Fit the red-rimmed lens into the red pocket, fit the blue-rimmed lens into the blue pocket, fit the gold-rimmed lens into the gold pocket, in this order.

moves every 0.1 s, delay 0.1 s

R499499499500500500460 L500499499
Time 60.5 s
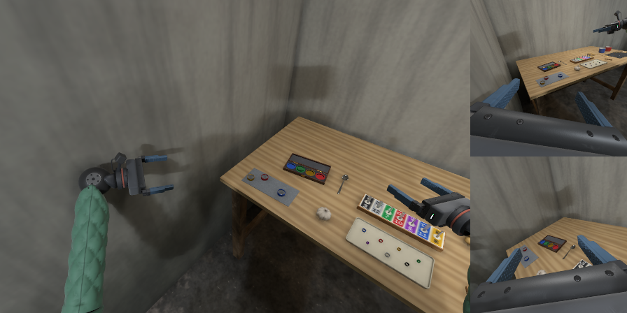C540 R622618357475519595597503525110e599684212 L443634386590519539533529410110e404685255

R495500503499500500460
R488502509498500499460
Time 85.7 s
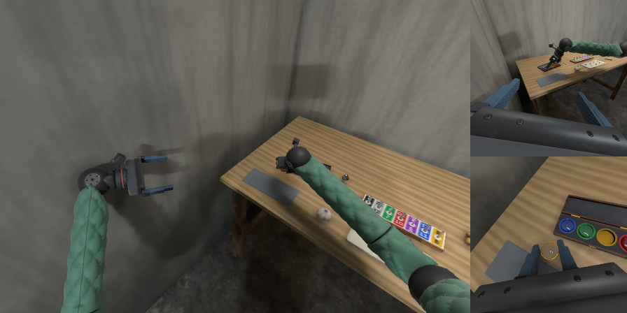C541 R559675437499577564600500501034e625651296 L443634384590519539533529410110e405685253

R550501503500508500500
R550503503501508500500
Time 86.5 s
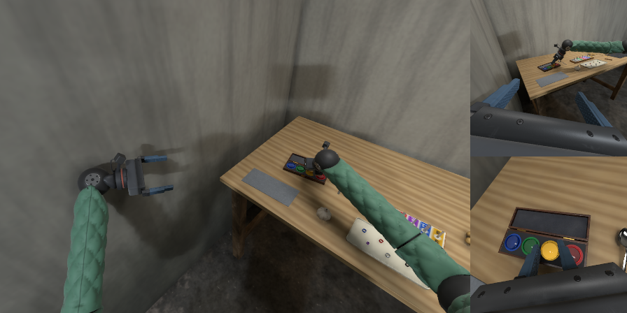C541 R591681439509577563599500486034e636648289 L443633384590519539533529410110e404685253

hold
hold
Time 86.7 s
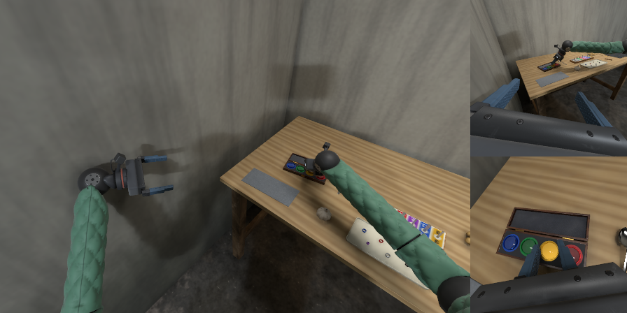C541 R591682439509576564599500486034e636648288 L443633384590519539533529410110e404685253

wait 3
R498498500
R497498500
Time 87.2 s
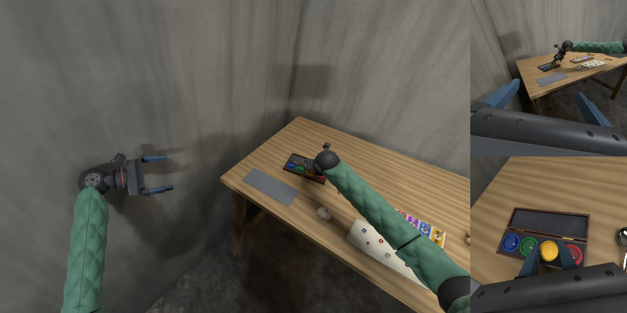C541 R591682439509576564599500486034e636648288 L443633384590519539533529410110e404685253

R498498499
hold
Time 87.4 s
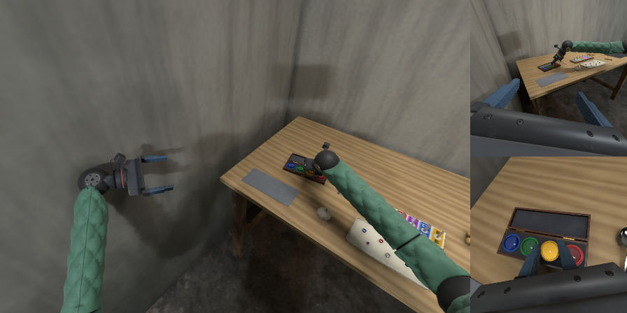C541 R591682439509577564599500486034e636649288 L443633384590519539533529410110e404685253

hold
R499500501
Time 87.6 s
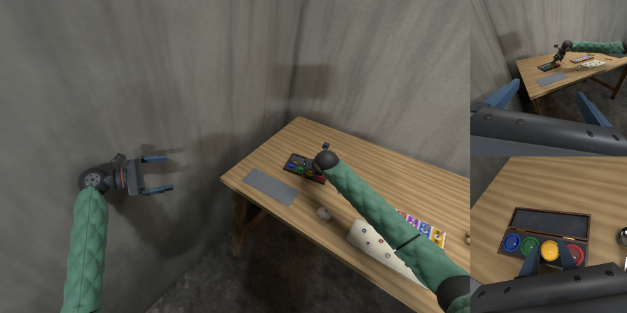C541 R591682439509576564599500486034e636649288 L443633384590519539533529410110e404685253

R498503502
R498503501
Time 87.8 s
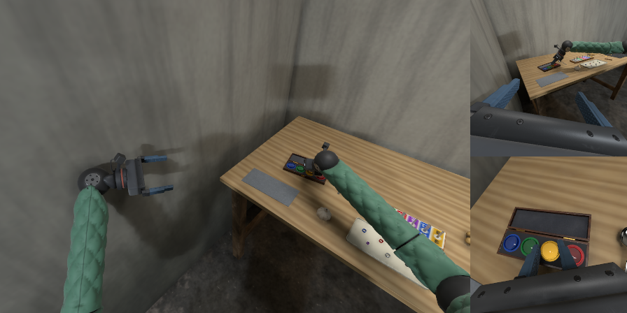C541 R590682440509577564599500486034e636649289 L443633384590519539533529410110e404685253

R499502500
R500500499
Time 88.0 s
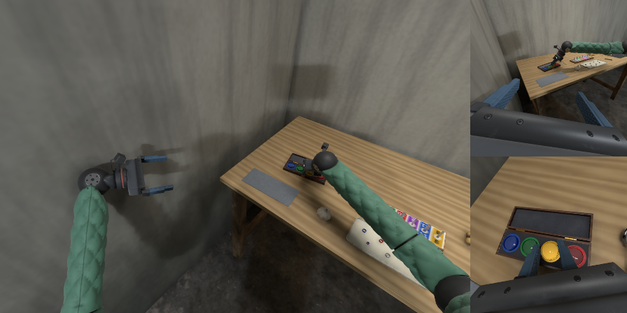C541 R590683440509577564599500486034e635649289 L443634384590519539533529410110e404685253

R500500498
R500499499
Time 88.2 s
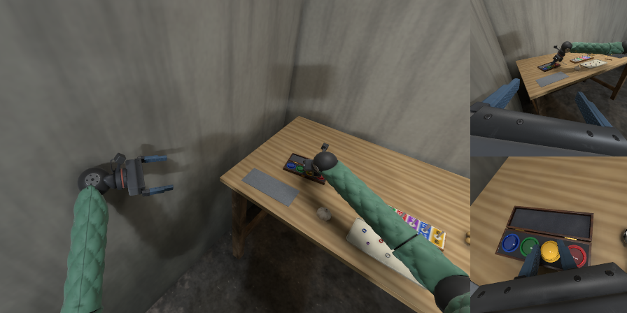C541 R590684440509576564599500486034e635649289 L443633384590519539533529410110e404685253

R499499500
R499499499
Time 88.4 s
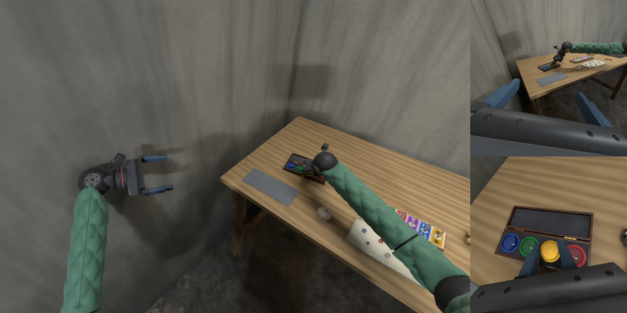C541 R590684440509576564599500486034e635649289 L443633384590519539533529410110e404685253

hold
R500499498
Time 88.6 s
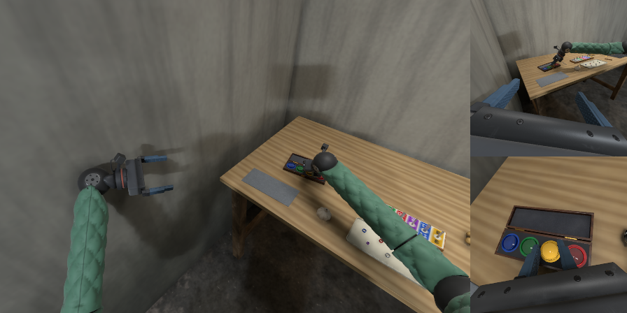C541 R590684440509577564599500486034e635649289 L443633384590519539533529410110e404685253

R500499499
R500500499
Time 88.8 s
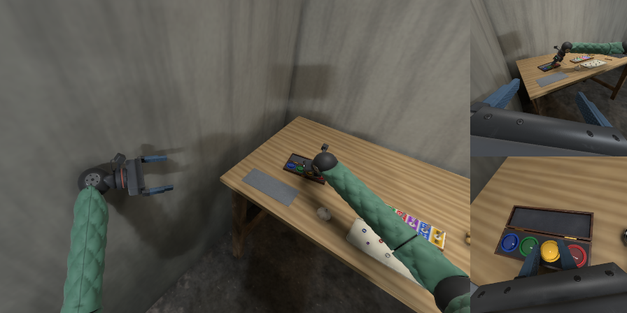C541 R590684440509576564599500486034e635649288 L443633384590519539533529410110e404685253

R499500499
R499501499
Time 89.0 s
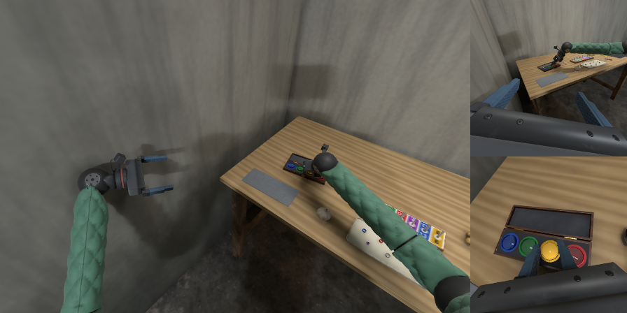C541 R590685440509577564599500486034e635649288 L443633384590519539533529410110e404685253

R499501499
hold
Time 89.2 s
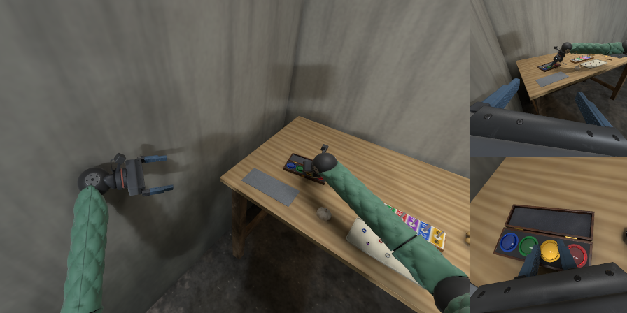C541 R590685440509577564599500486034e635649288 L443633384590519539533529410110e404685253

hold
R500499499500500500510
R500499499500500500505
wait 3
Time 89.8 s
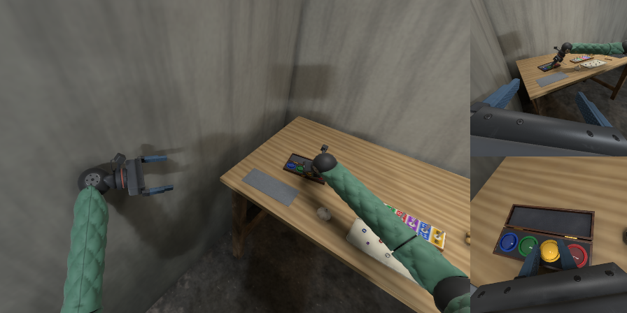C541 R590685440509576564599500486034e635650288 L443633384590519539533529410110e404685253

hold
hold
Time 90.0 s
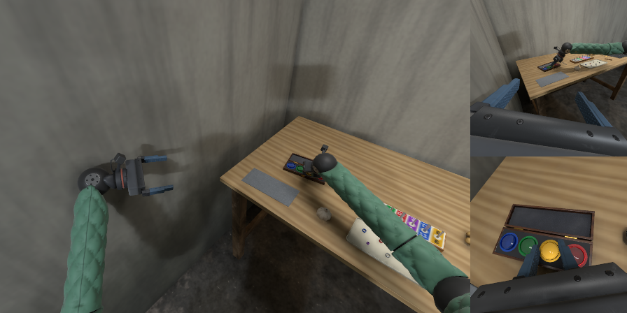C541 R590686440509576564599500486039e635650288 L443634384590519539533529410110e404685253

R499497499
R499495499
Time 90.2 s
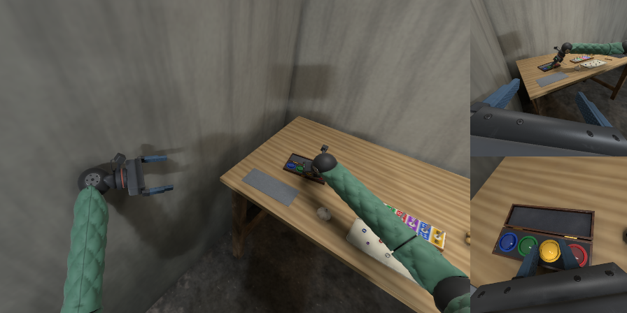C541 R590686440509577564599500486039e634650288 L443633384590519539533529410110e404685253

R499491499
R500484498
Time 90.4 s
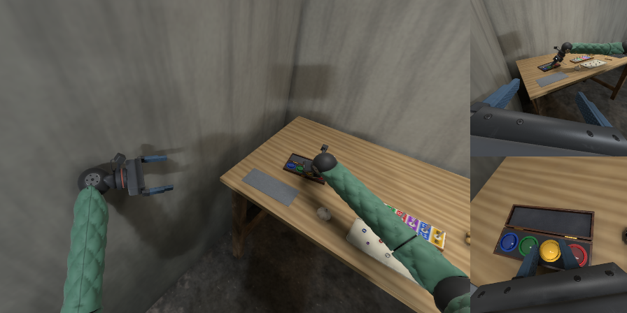C541 R590685440509576564599500486039e635650288 L443633384590519539533529410110e404685253

R500475496
R498466489499500500500
